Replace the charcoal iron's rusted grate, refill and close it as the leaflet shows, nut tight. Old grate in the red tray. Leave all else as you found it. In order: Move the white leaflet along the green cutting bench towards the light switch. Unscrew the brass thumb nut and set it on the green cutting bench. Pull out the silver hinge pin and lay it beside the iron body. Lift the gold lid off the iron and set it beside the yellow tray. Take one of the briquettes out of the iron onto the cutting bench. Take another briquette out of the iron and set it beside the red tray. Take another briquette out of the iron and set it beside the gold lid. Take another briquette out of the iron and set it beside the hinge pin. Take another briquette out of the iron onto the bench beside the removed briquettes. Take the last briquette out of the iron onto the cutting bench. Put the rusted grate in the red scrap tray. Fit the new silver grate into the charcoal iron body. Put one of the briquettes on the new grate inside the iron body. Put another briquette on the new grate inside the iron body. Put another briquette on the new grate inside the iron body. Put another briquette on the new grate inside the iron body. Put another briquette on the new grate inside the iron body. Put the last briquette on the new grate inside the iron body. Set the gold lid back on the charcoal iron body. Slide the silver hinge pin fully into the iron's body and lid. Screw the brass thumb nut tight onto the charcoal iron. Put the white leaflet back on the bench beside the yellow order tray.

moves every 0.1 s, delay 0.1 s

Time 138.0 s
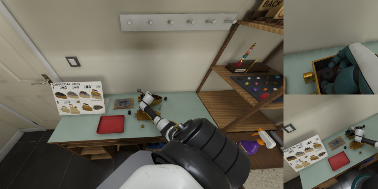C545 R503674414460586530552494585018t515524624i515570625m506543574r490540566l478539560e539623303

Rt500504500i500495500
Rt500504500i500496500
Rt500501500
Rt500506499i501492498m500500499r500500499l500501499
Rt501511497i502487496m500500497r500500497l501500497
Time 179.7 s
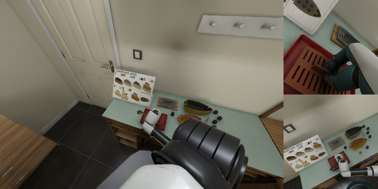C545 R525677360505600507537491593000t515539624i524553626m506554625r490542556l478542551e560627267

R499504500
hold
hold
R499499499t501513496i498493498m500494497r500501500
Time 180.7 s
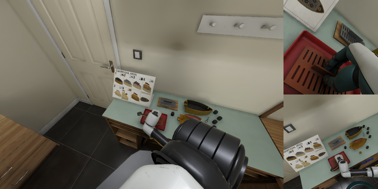C545 R525679360505600507537491593008t515535624i524558626m507558626r490542556l478542551e559627267

Rt500498500i500503499r500499507l500498506
hold
Rr500500504l501500503
R499496500r500500502l501500502
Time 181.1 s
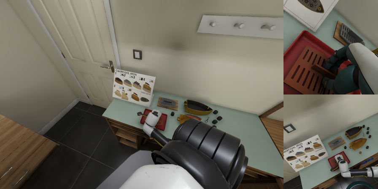C545 R525679360505600507537491593017t515531624i524563625m507563626r490541563l478539557e559627267

R499487500r500500502
R495476502500499500500l500500502
R480471509499495500500l500500501
R462472517498491501500
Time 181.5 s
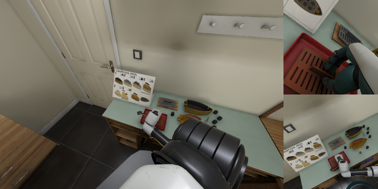C545 R524674360505600507536491593017t515531624i524563625m507563626r490541566l479539559e559627269

R448477523498488501500
R443481525498487501500
R441484526498486500500
R442485526497486501500
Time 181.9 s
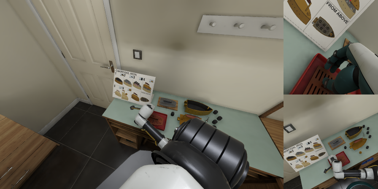C545 R505666368503600505521494598017t515531624i524563625m507563626r490541566l479539560e541631277

R443486526498486501500
R443486526498486501500
R444487525498486501500
R446486523498487501500
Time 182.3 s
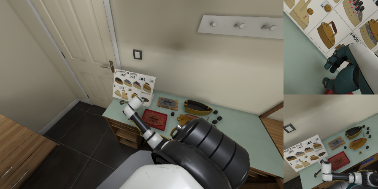C545 R484661378502600502503498600017t515531624i524563625m507563626r490541566l479539560e521630287

R456489519499490501500
R468491513499492501500
R484495506
R494496501
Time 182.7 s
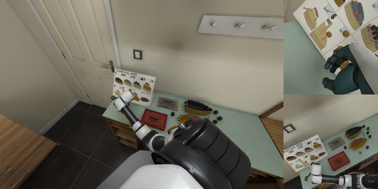C545 R469658385501600500490500599017t515531624i524563625m507563626r490541566l479539560e511626294

hold
R500498499
hold
B499498497
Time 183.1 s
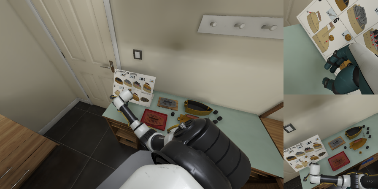C545 R468658385501600500489500599017t515531624i524563625m507563626r490541566l479539560e511626294

B495494489
B490487478
B484480466
B480473456
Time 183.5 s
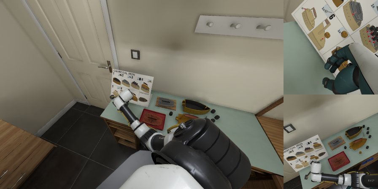C545 R469658386501600500489500599017t515531624i524563625m507563626r490541566l479539560e516626294

B475469448
B473466443
B471465441
B472465441
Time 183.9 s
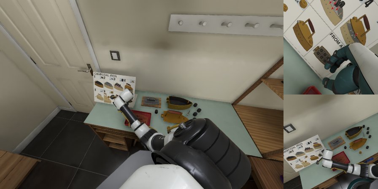C545 R468658385500600500489500599017t515531624i524563625m507563626r490541566l479539560e515626293

B473468444
B476471449
B480475457
B486481468
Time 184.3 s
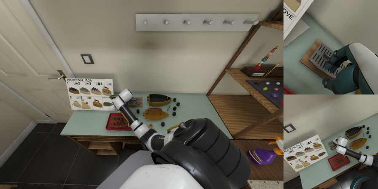C545 R467658385500600500489500599017t515531624i524563625m507563626r490541566l479539560e512626294

B490487478
hold
hold
hold
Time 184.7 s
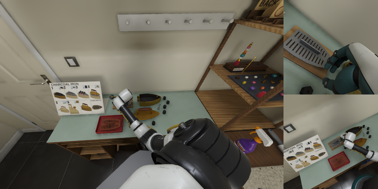C545 R467657385500600500489500599017t515531624i524563625m507563626r490541566l479539560e509626294

hold
hold
hold
hold
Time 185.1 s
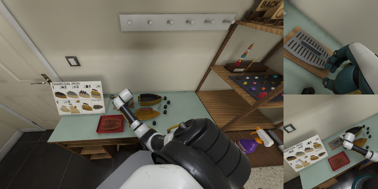C545 R468658386501600500489500599017t515531624i524563625m507563626r490541566l479539560e512626294

R500498498
hold
hold
hold
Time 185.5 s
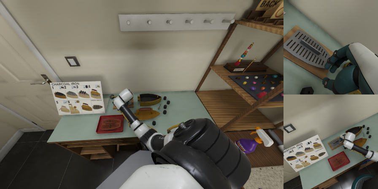C545 R468658385500600500489500599017t515531624i524563625m507563626r490541566l479539560e511626294

hold
R495502505
R488507512
R478513522
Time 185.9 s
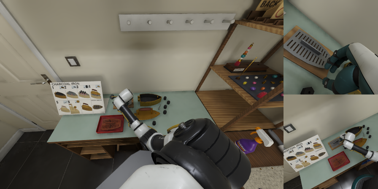C545 R467659387500600500489500599017t515531624i524563625m507563626r490541566l479539560e509625296

R473517529
R470519532
R471518531
R476515525501500501500
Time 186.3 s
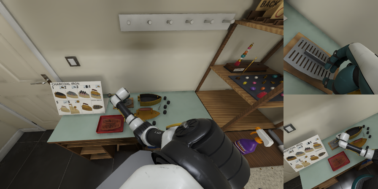C545 R457666398501600499489501599017t515531624i524563625m507563626r490541566l479539560e499616306

R484509517
R492504508
R497500502
hold
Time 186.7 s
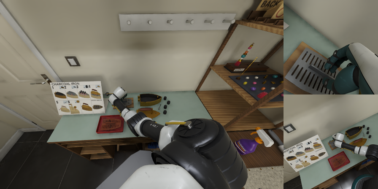C545 R451670404500600500489500599017t515531624i524563625m507563626r490541566l479539560e495610311

hold
hold
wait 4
R502507502
R502516506
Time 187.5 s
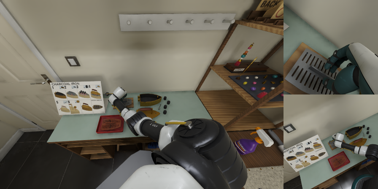C545 R451670404500600500489500599017t515531624i524563625m507563626r490541566l479539560e494609311

R502521505
R501518502
R501511499
hold
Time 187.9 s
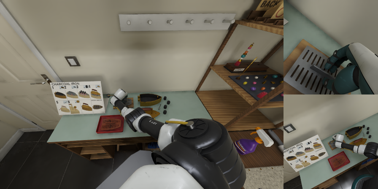C545 R452678406500600500489500599017t515531624i524563625m507563626r490541566l479539560e492605315

hold
hold
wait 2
Rt500505500i500496500m500494500
hold
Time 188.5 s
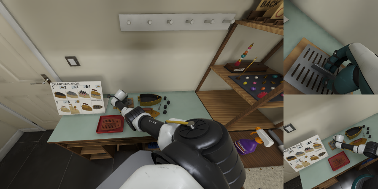C545 R452678406500600500489500599016t515531624i524562625m507563626r490541566l479539560e492605315

Rt500505500i500496500m500494500
R500498498t500505500i500495500m500494499
Rt500504500m500494500
Rt500505500i499495500m500495500
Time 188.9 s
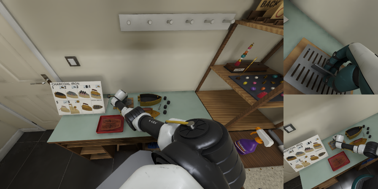C545 R452678406500600500489500599003t515538625i524557625m507555626r490541566l479539560e492605315

Rt500500499i499495500m500500499
Rt501504498i499499499m499496498
Rt501511496i499497498m499493497r500500499l500501499
Rt502517494i499494497m499490496r500500497l501500497
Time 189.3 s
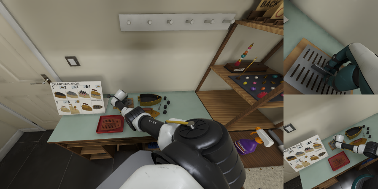C545 R452678406500600500489500599001t515538624i523554625m506553626r490541566l479539560e492605315

Rt502519493i499493497l501501497
Rr500500497
Rm499490495r500500497l501500498
Rl500500498
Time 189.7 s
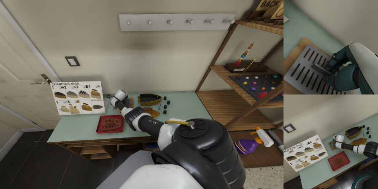C545 R452679406500600500489500599000t515539624i524553625m507553626r490541561l479540556e492605315

Rr500500497l500500498
hold
R500493499r500501497l500501498
R500483499
R503469500
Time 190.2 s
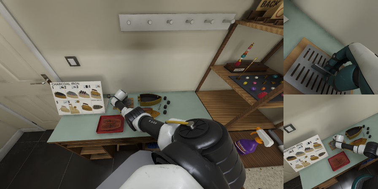C545 R452677405500600500489500599000t515539624i524553625m507553626r490541558l478541553e493606314

R508455500r500501498l500501498
R520449501500500501500
R533450501500500502500
R546460503500501503500
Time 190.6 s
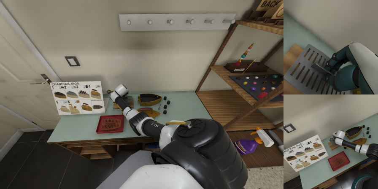C545 R459661406499600500489500599000t515539624i524554625m507553626r490542556l478542551e501613311

R555472504500501504500
R560482505499501504500
R562489505499501504500
R562494504500501504500
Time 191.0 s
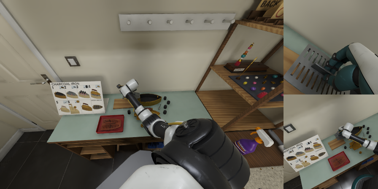C545 R480654408493600499491500600000t515539624i524554625m507553626r490542556l478542551e520618312

R562497504500501505500
R561499503500501505500
R560502504500501504500
R551506503500501503500
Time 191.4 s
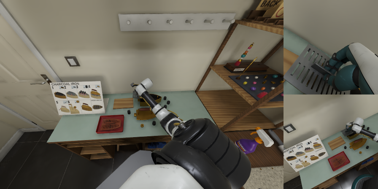C545 R503655410487599499492500600000t515539624i524554625m507553626r490542556l478542551e545616313

R537509502500501502500
R520508500500501502500
R508503499
hold
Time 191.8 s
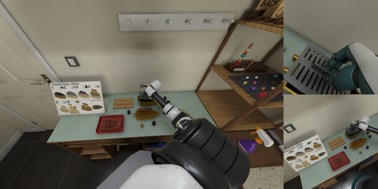C545 R512659411485599499493500600000t515539624i524554625m507553626r490542556l478542551e554614312

hold
hold
R499502499503499499500
R499506499505497499500
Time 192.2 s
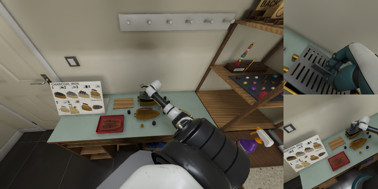C545 R513659411485599500493499600000t515539624i524554625m507553626r490542556l478542551e554614312

R499508498t501517494r499501500
R500506498502499501500
R500506498
R501506498
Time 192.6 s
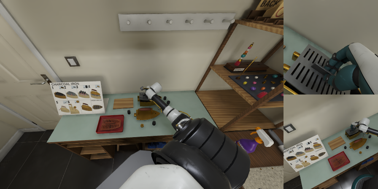C545 R512663411485599504491495599000t515539624i524554625m507553626r490543556l478542551e554615310

R503505499
R505503499
R506503499
R506503499500500499500
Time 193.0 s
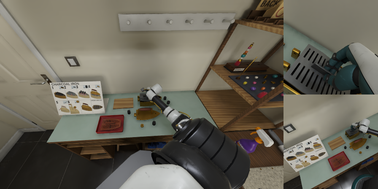C545 R514666411485599503491495599000t515539624i524554625m507553626r490543556l478542551e554615310

R503503499
R501503499501500498500
R498505499501500497500
R498507499501500495500
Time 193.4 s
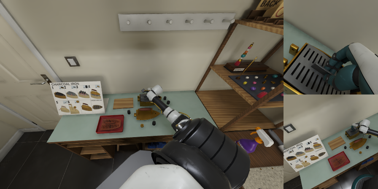C545 R515668411487599504490495599000t515539624i524554625m507553626r490543556l478542551e553616309

hold
R499500498500500498500
hold
hold
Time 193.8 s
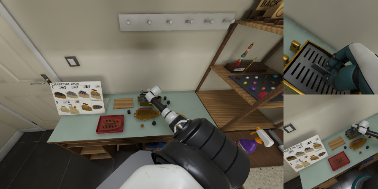C545 R515670411490599504490495599000t515539624i524554625m507553626r490543556l478542551e551617309

hold
hold
R498500499500500499500
R497502498500500498500
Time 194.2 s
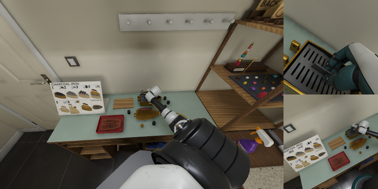C545 R515670411491599504490495599000t515539624i524554625m507553626r490543556l478542551e550617309

R496506498500500495500
R497507498501500494500
R498510499501500493500t500517493i498494498m498489494
R499509499501500494500
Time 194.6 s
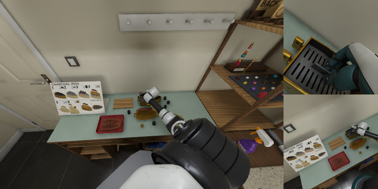C545 R514674411498600505490495599000t515539624i524554625m507553626r490543556l478542551e545619309

R499507499500500496500
R500504498
R500501498
hold
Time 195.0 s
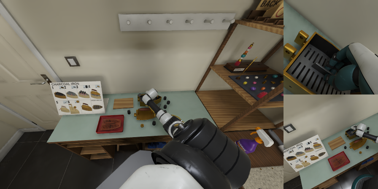C545 R514677411501600505490496599000t514540624i523554625m506553626r490543556l478542551e543619309

hold
R500499499t500508497i499497499m500494497
Rt500499500i500499500m500499500
Rt500498500i500502500m500502500
Rt500497500i500505500m500505500
Rt500493500i500509500m500510500r500499502l500499501
Ri500506500m500509499r500498504l501497503
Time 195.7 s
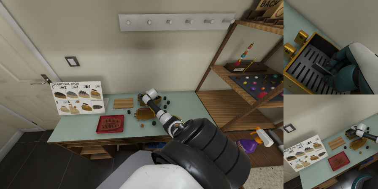C545 R514677411501600504490496599006t514536624i523557625m506556626r490543556l478542551e542619309

Rt501496500m500505499r500499503l501498505
Rr500499506l501499503
R499494499m500499500l500500502
R499486499r500499505l500501503
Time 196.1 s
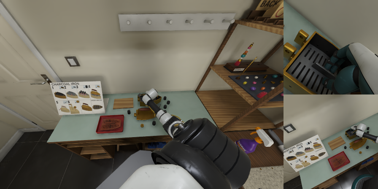C545 R514678411501600504490496599017t515531624i523562625m506563625r490541562l479539555e542619309

R500474499r500500502
R500464499r500500502l500500503
R500462498
R500466499l501500501
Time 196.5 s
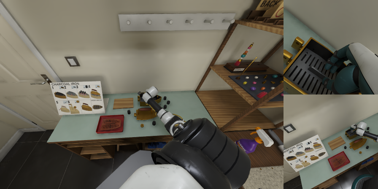C545 R514668411501600505490495599016t515531624i523562625m506562625r490540566l478539559e547618310

R500480499l501500501
R499497499
R499508498
R499507499
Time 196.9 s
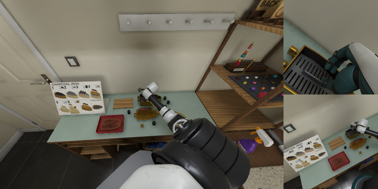C545 R514663411501600504490496599016t515531624i523562625m506562625r490540566l479539560e548617311

hold
hold
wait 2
Rt499496501i500507502m500497498
Rt499483502i498521503m499486486
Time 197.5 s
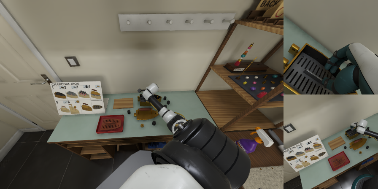C545 R514664411501600504490496599018t515530625i523564626m506561625r490540566l479539560e548617311

Rt499468501i496533501m499480467
Rt501465499i493533497m500488460
Rt501473496i494523495m501497468
Rt501486497m501501483
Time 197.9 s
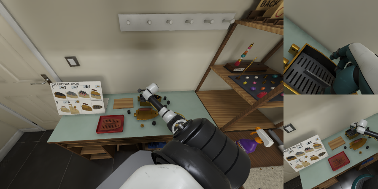C545 R514664411501600504490496599065t515493625i517602625m506544582r490540566l479539560e548617310

Ri498503499m500500492
hold
R501497498t500508501i500494501m500500499
R506494493501506502500t500511501i500489501
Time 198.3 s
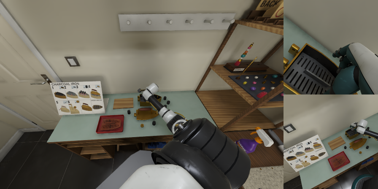C545 R514664411501600504490496599069t515490624i515603625m506544574r490540566l479539560e548617310

R514491486503514504500t500515501i500485501
R525495475504525508500t500512500i500488500
R535500466506533511500t500512500i500488500
R542506460507540513500t500513500i500488500
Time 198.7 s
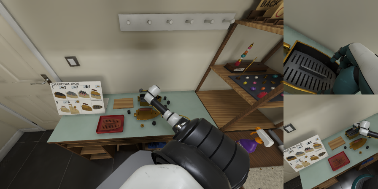C545 R522663404494599510518491598043t516507624i515585625m506544574r490540566l479539560e559618303

R543509458508543514500t500512500i500488500
R544512457508546514500t500510500i500495500
R544514457508546514500t500502500i500495500
R542514459507544514500t500502500
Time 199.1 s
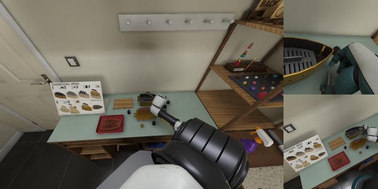C545 R538667389486595527570490571026t515519625i515575626m506544574r490540566l479539560e572617291

R539514461507542513500t500500499
R530510469505533510500t500507499i500492499m500500498r500500498l500500499
R522508477504524507500t500501500i500498500m500499500r501500500l500499500
R511503488502513504500i500501500m500500501
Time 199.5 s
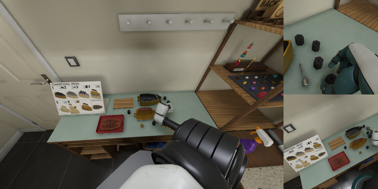C545 R551671377488591540594498533019t516522624i515569625m506543573r490540565l479539559e578615284

Rm500500501r500500501
hold
Rl500501500
hold
